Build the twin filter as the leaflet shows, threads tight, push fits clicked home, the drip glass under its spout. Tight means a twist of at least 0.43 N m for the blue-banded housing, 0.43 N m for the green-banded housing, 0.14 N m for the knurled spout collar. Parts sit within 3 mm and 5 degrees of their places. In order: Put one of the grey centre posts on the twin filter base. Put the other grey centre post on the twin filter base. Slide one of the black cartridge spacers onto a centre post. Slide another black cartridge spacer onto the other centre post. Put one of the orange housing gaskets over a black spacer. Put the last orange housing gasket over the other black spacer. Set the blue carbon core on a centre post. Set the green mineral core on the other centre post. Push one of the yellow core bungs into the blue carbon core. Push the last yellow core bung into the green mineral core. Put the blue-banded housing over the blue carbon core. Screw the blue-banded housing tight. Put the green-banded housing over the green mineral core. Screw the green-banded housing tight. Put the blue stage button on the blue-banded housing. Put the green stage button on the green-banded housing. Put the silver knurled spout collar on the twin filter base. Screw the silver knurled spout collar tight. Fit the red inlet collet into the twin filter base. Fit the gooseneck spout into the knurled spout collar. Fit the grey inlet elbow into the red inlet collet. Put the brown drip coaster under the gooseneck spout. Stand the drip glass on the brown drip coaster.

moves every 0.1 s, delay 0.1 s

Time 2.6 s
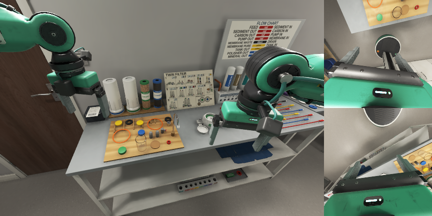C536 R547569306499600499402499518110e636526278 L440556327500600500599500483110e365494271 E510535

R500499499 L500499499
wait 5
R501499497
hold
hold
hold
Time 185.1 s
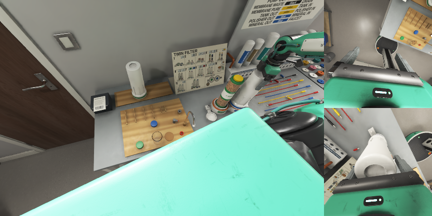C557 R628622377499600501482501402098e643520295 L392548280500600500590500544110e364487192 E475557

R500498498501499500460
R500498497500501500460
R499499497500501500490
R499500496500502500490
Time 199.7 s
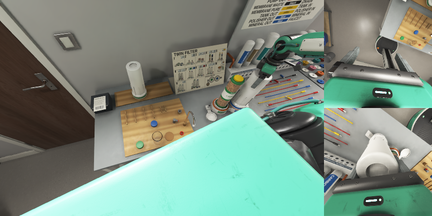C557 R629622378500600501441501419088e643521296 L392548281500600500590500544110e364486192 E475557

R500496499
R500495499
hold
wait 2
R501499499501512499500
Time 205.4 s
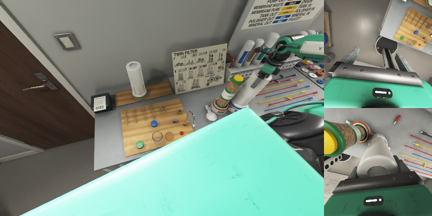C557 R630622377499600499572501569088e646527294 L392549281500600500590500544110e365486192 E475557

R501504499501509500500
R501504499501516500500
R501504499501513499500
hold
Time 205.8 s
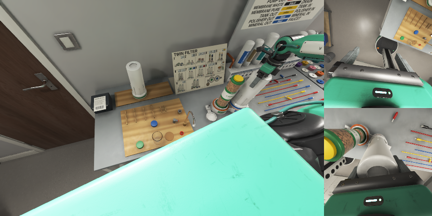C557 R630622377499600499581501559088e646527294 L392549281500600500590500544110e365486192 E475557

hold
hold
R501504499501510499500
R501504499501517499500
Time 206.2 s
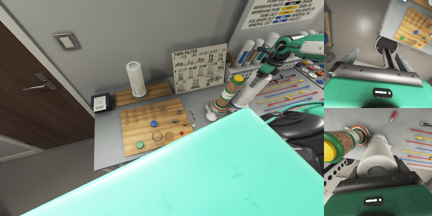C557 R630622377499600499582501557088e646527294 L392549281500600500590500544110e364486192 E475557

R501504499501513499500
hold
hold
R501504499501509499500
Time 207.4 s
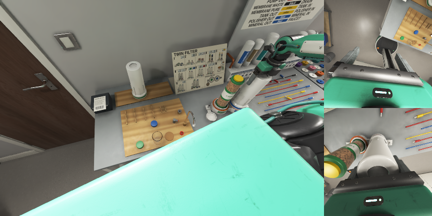C557 R630622377499600499598501518088e645526295 L392549281500600500590500544110e364486193 E475557

hold
R501504499501509499500
R501505499501517499500
R501505499501514499500
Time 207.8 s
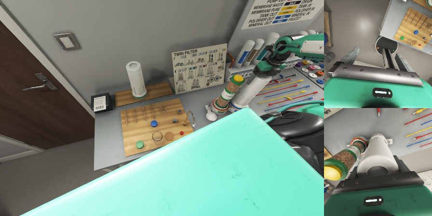C557 R630622377499600499600501506088e645526295 L392549281500600500590500544110e364486193 E475557

hold
hold
R501504499501509499500e501503500
R501504499501516498500
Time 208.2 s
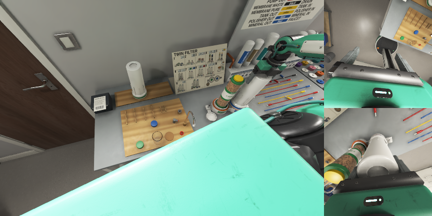C557 R630623377499600499600501498088e645526295 L392549281500600500590500544110e365486193 E475557

R501504499501513498500
hold
hold
R501504499501509498500
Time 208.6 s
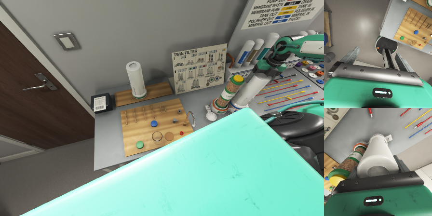C557 R630623377498600499598501483088e645526294 L392549281500600500590500544110e364486193 E475557

R501504499501517498500
R501504499501513498500
hold
hold
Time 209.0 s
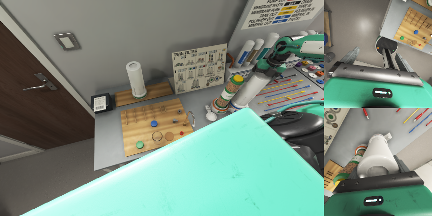C557 R630623377498600500595501468088e645526295 L392549281500600500590500544110e364486193 E475557

R501504499500510498500
R501504499500517498500
R501504499500513498500
hold
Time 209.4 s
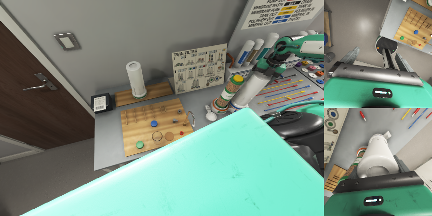C557 R629623377498600500589501454088e645525295 L392549281500600500590500544110e364486193 E475557

hold
R501506498500509498500
R501507499500517498500
R501507499500513498500
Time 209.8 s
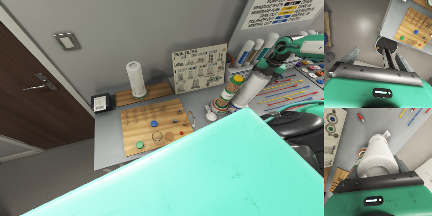C557 R630623377498600500584501446088e645525295 L392549281500600500590500544110e364486193 E475557

hold
hold
R501507498500510499500
R501507498500517499500
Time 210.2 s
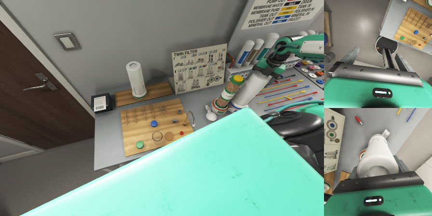C557 R630623377499600500580501439088e645525295 L392549281500600500590500544110e364486193 E475557

R501507498500515499500
hold
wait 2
R501503498500505500500
R501500498500501500510
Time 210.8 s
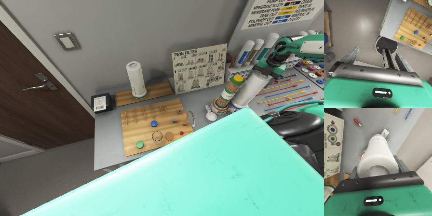C557 R630623377499600501575501434088e645524295 L392549281500600500590500544110e364486193 E475557

R501499498500500500509
hold
hold
R499497498
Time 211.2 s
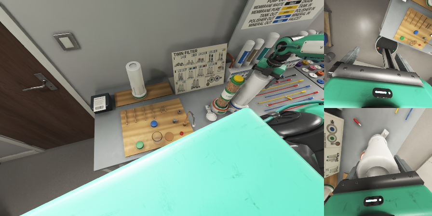C557 R630623376499600500576501435097e644524294 L392549281500600500590500544110e364486192 E475557

R499491499
R499483499
R500471499e501494491
R499463498
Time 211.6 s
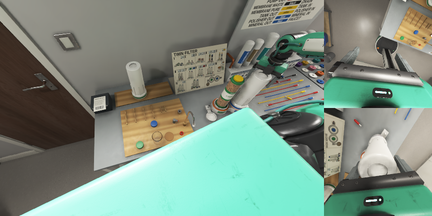C557 R630620377499600500575501434097e644523293 L392549281500600500590500544110e364486192 E475557

R496466496500502500500
R490476494500505500500
R476480490500509500500
R462481485500514500500
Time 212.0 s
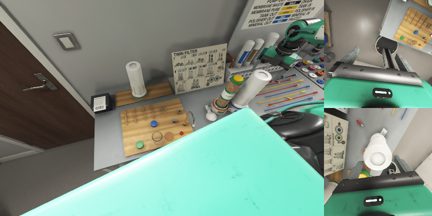C557 R628607376499600501573501432097e644518289 L392549281500600500590500544110e364486192 E475557

R449484480501518500500
R442489477501521500510e497491498
R443496477500520500500e498498504
R449502479500517500500
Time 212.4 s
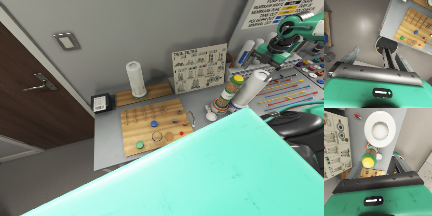C557 R609601369499600501554501416101e643513286 L392549281500600500590500544110e364486192 E475557

R463504485500511500500
R477502491500506501500
R489500495
hold
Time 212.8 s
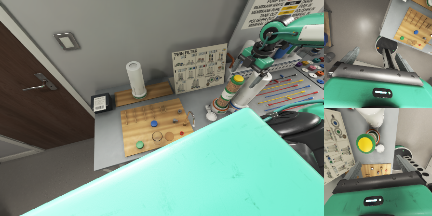C557 R593601363500600501539501408107e642513289 L392549281500600500590500544110e364486192 E475557

hold
hold
hold
hold
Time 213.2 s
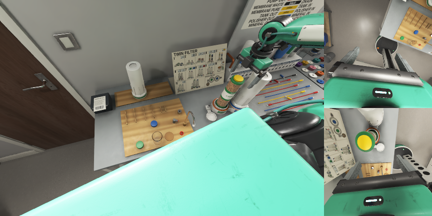C557 R591601362499600501538501408107e642513290 L392548281500600500590500544110e364486192 E475557

R500500499
hold
hold
R500499499
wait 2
Re503508500
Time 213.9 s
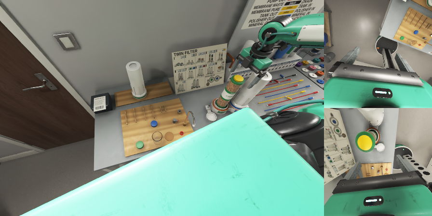C557 R591601362499600501538501408107e642513290 L392549281500600500590500544110e364486192 E475557

Re507518499
R501499499e509526499
R501499499e509526498
Re507525500
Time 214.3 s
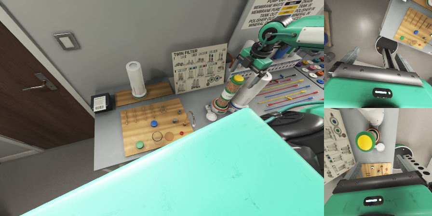C557 R591601362499600501538501408107e645519289 L392548281500600500590500544110e364486192 E475557

R500500498e506523500
Re505522500
Re504521501
Re504520500
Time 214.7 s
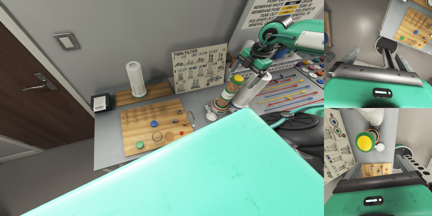C557 R591602362499600501539501408107e647529288 L392548281500600500590500544110e364486192 E475557

Re503519501
R500500498500501500500e503518500
Re502517501
Re501517502
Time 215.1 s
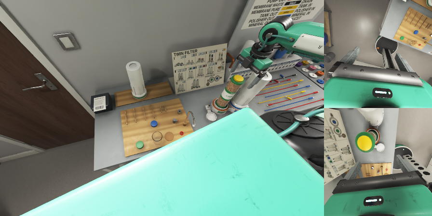C557 R591602362499600501538501408107e649537288 L392548281500600500590500544110e364486192 E475557

Re501517502
Re501514501
Re501514501
Re501514501
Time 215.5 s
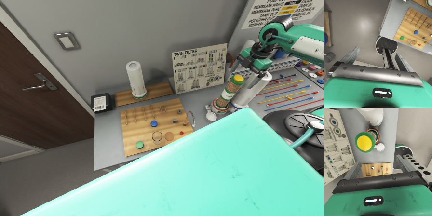C557 R591601362499600501538501408107e650543288 L392548281500600500590500544110e364486192 E475557

Re501515502
R500500498e500514502
Re500514502 Le500502501
Re499514501
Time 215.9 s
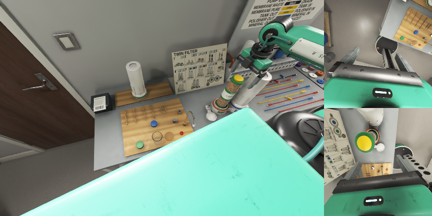C557 R591601362499600501538501408107e650549288 L392548281500600500590500544110e364486192 E475557

R499499499e499513502
Re498514503
Re498514503
R499499499500500501500e498515502
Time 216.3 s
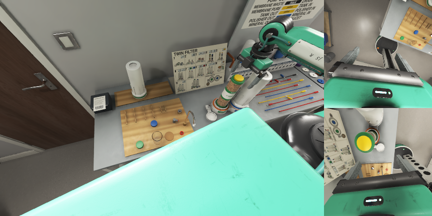C557 R592601362500600501538501408107e650555288 L392548281500600500590500544110e364486192 E475557

Re498514502
Re498514502
Re498514502
R499499498
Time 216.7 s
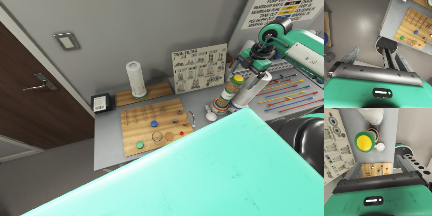C557 R591602362499600501538501408107e649561289 L392549281500600500590500544110e364487192 E475557

hold
hold
hold
R494498501500494500500
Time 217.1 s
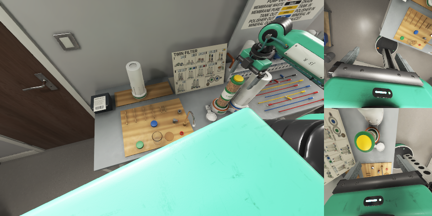C557 R591602362499600501538501408107e649564289 L392549281500600500590500544110e364486192 E475557

R485498504500487500500
R471498509500476500500
R459498513500466500500
R451498516500458500500
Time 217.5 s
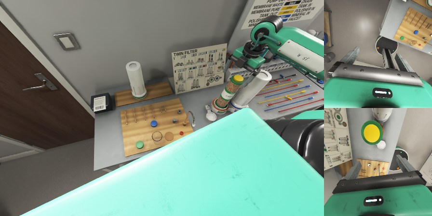C557 R583601365499600500560501420107e647560295 L392548281500600500590500544110e364486192 E475557

R449500517500453500500
R449501516500451500500
R451501515500450501500e473474544
R452501514500450501500e471473542
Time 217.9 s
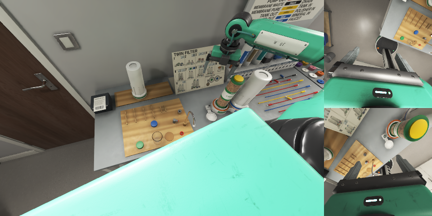C557 R562602372500600499597500476107e639548314 L392549281500600500590500544110e364486192 E475557

R454501514501451501500e469475539
R455502513500451500500
R456502513500450500500
R456501514500450501500
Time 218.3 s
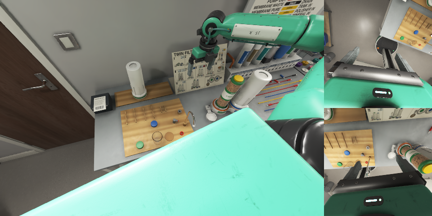C557 R542603378500600499589500546107e626538331 L393549280500600500590500544110e364486192 E475557

R456501513500450501500e461487531
R458501512500451500500e461487528
R458500512501451501500
R457500512500451501500
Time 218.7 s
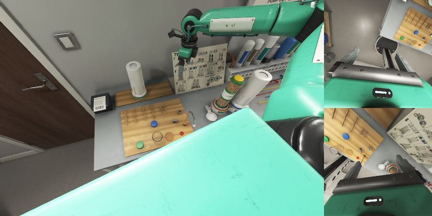C557 R524604384501600499536501593107e610533344 L393549280500600500590500544110e365486191 E475557

R457500512500450501500
R457500512500450500500e457498521
R456500513500450500500e456498519
R456500513500451500500e455500517
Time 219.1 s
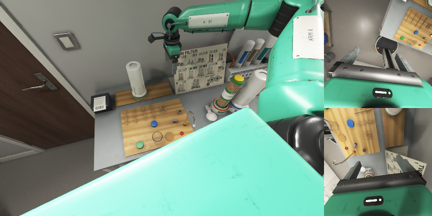C557 R506605389501600499464501593107e593532354 L393548280500600500590500544110e365487191 E475557

R455500513500450501500
R454500512500450501500
R453500513500450501500
R452500514500451501500
